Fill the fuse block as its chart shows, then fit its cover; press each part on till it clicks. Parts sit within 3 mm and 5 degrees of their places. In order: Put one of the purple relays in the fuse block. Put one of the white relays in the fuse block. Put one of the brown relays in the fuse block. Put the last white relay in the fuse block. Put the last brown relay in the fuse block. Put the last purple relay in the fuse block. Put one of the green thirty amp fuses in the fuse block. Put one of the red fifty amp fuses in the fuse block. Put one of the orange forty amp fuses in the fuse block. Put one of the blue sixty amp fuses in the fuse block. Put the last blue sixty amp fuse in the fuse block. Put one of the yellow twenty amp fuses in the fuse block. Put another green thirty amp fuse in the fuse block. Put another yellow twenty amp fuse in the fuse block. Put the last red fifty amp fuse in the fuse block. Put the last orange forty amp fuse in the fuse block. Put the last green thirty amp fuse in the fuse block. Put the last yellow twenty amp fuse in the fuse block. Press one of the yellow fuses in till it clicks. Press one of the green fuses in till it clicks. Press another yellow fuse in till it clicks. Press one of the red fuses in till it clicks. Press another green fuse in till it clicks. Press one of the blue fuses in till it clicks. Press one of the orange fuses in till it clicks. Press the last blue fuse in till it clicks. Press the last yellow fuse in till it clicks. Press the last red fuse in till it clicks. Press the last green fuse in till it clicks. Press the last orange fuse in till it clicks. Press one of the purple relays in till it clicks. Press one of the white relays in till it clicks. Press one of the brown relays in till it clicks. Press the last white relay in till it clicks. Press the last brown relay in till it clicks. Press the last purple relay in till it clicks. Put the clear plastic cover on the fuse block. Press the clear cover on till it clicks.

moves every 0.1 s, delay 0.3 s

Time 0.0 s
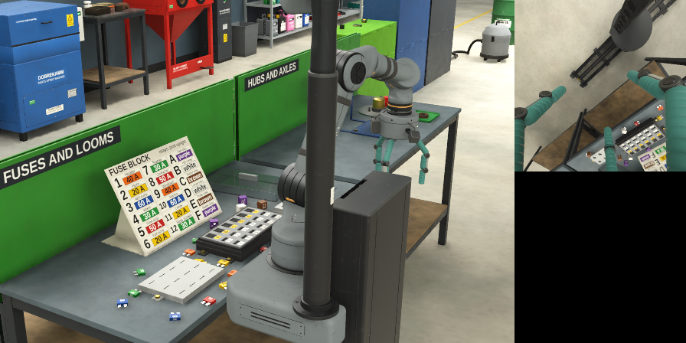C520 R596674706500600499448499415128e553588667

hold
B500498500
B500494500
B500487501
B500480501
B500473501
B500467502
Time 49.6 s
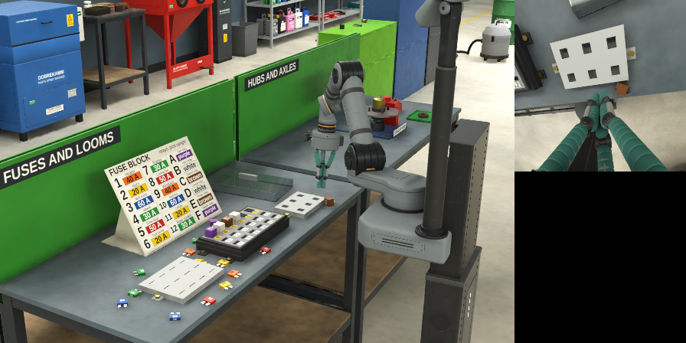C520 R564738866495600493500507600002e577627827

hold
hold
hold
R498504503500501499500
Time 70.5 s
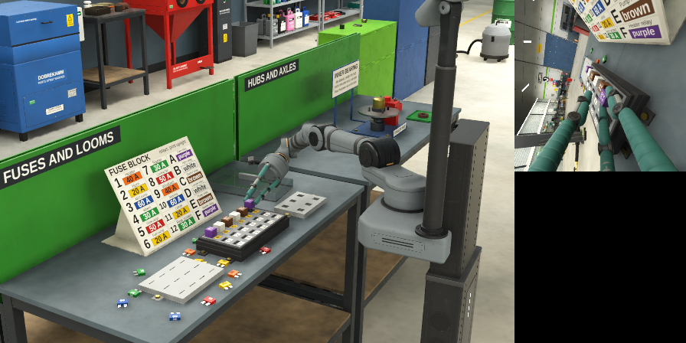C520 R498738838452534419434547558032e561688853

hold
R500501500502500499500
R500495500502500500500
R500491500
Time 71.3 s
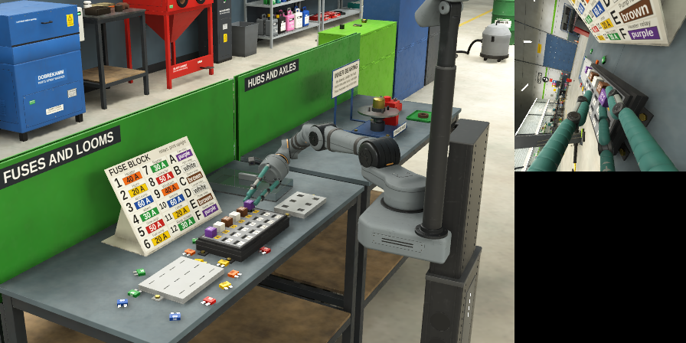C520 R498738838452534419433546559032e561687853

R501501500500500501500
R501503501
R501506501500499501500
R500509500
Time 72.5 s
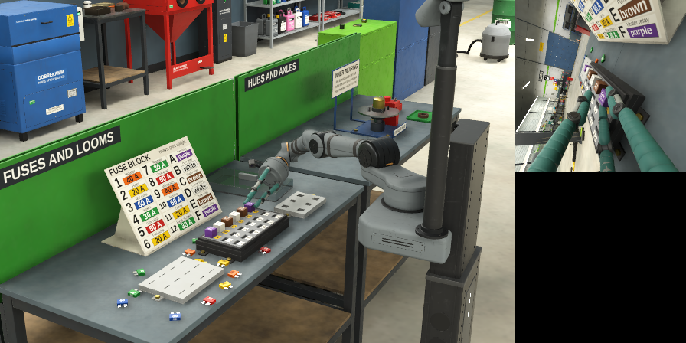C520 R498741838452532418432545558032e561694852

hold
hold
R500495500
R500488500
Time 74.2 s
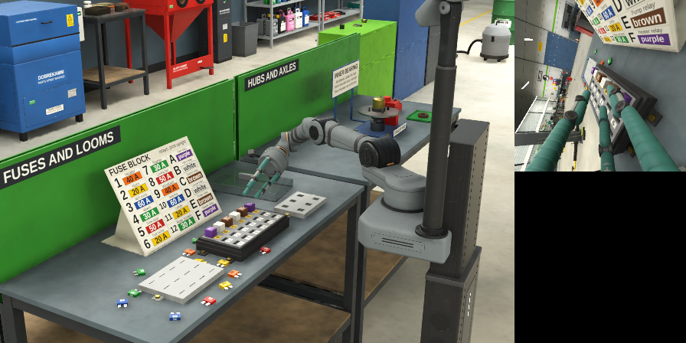C520 R498732838453533418432545558039e561682852

B506552554
B510559561
B513562564
B516563566
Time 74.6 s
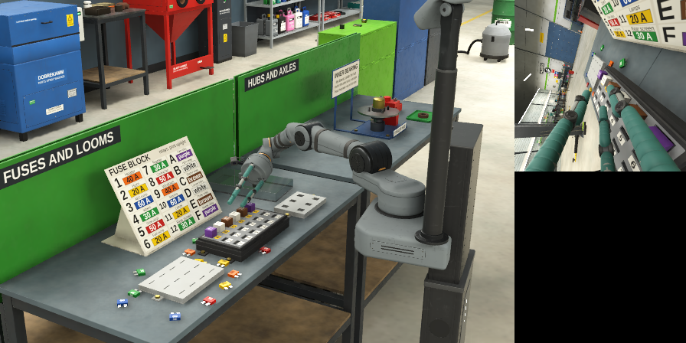C520 R483732813461533414427545551039e544682834

B519560565
B521557562
B521549555
B521542549
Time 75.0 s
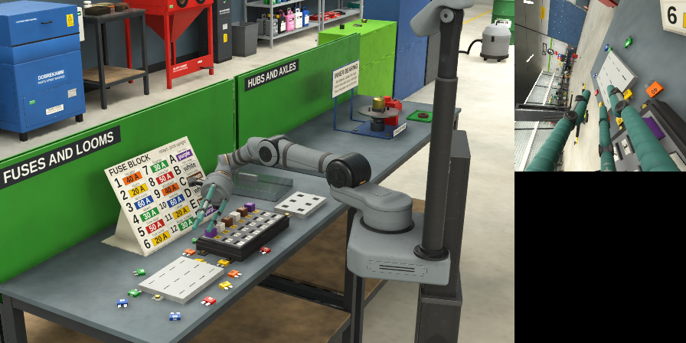C520 R457732762478533408418545536039e513682794

B517532539
B513522527
B508512515
hold
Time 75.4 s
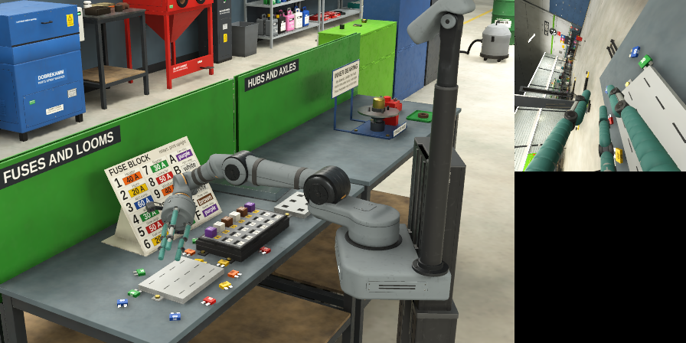C520 R438732714494534406413545521039e488682756

hold
hold
hold
hold
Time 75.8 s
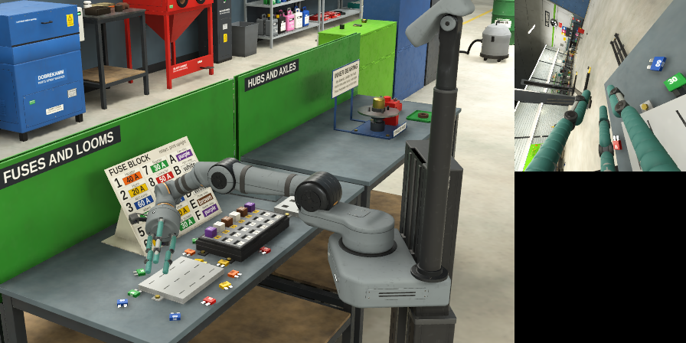C520 R434732699499534406412545517039e481682743

hold
hold
R496494509504499506505
R492490518509496514500
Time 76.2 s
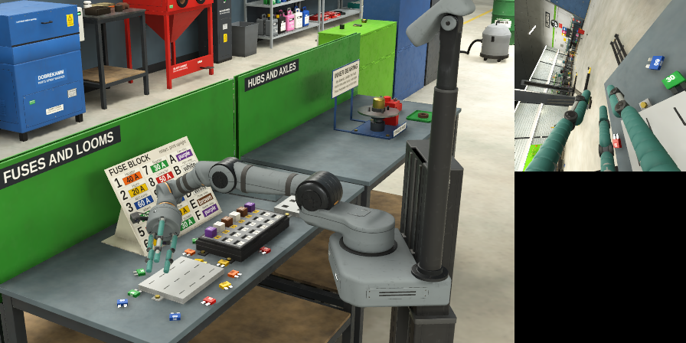C520 R434732700499533406412545517039e482682744

R491491524516492524500
R491496525521489531500
R491498526525485533500
R490500528527481532500
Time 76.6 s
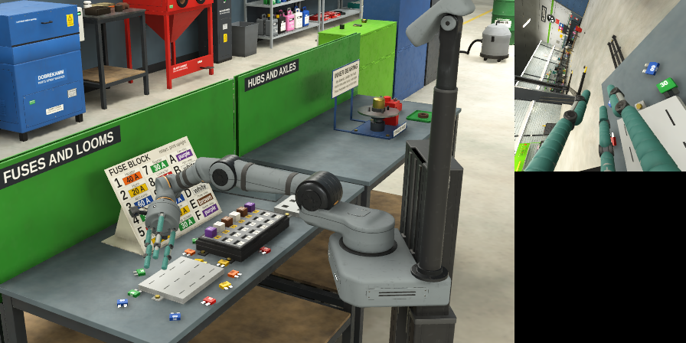C520 R432729704498539408408535517043e482680745

R489502528528477529500
R488504529529475526500
R487507529529471522500
R488510529529468517500
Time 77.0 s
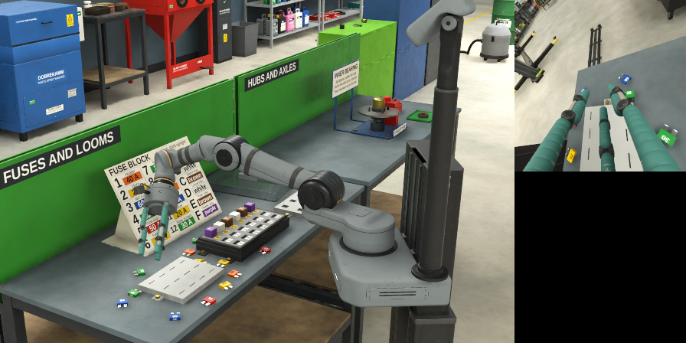C520 R428728715491566426401485498044e485664744

R488516527528466512500
R489521525527465509500
R491525520526464505500
R493527515524465501500
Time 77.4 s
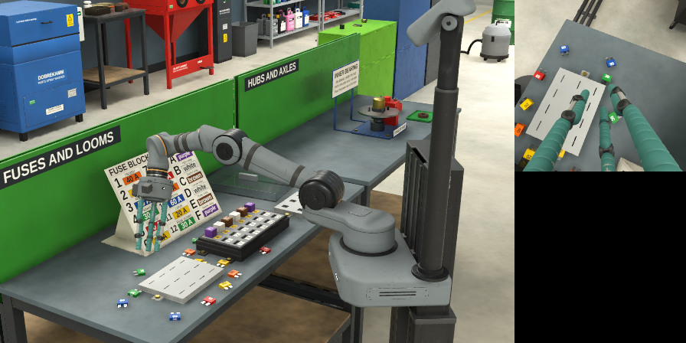C520 R423731728491589455423465447044e484659738

R495529509519473499500
R497528505512483499500
R500517503505492499500
hold
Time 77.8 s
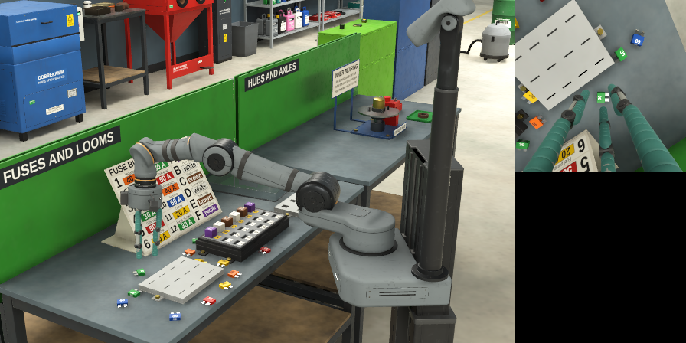C520 R419741738498599488466488407044e477664728

hold
hold
hold
hold
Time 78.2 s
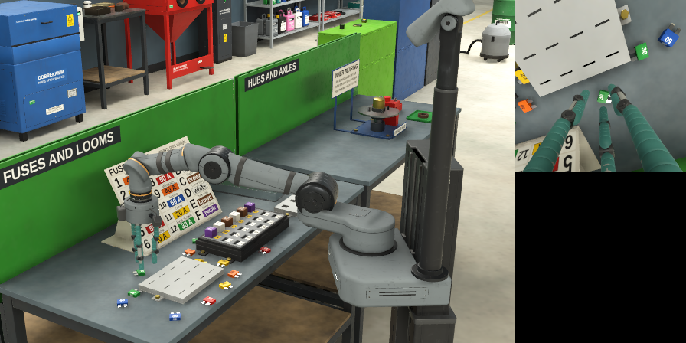C520 R419748739500600499482499402044e475667725

R500501500
hold
hold
hold
R501505504501499500500
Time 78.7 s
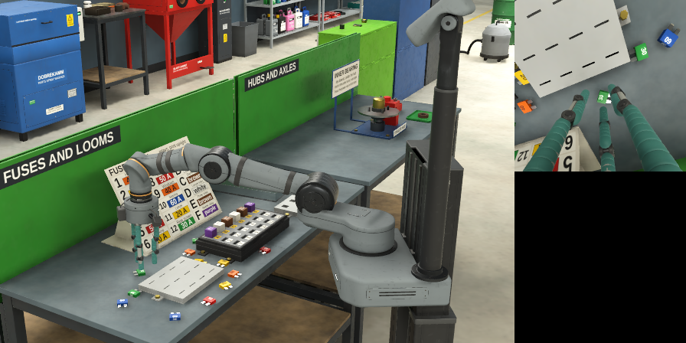C520 R419749739500600499482499402044e475667725

R502511509501499501500
R502515509500499501500
R501516507
R499513502
R499509500501500500460
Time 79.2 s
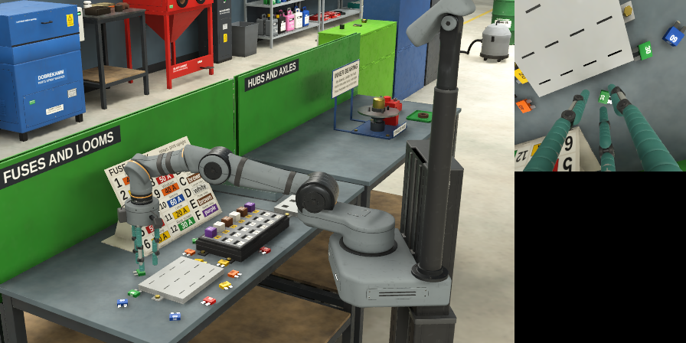C520 R419751741500600500483500402044e476668726

R500505500501500500460
R500503501500500500460e501504501
R500502501500500500460e502506502
R499502500e501502500
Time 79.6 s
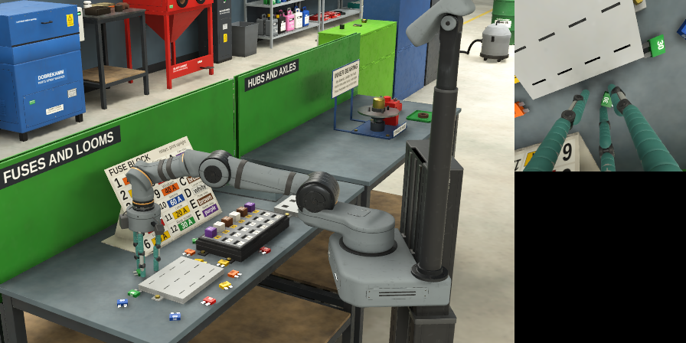C520 R419756742499600500483500401044e475671727

Re500501500
hold
hold
hold
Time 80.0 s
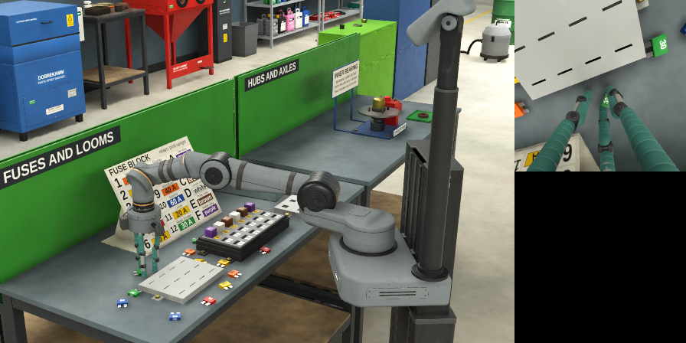C520 R419757742499600500483500401034e476672727

R500488500500500501500
R501474501499502502500
R506462504496509507500
R512458507494517512500
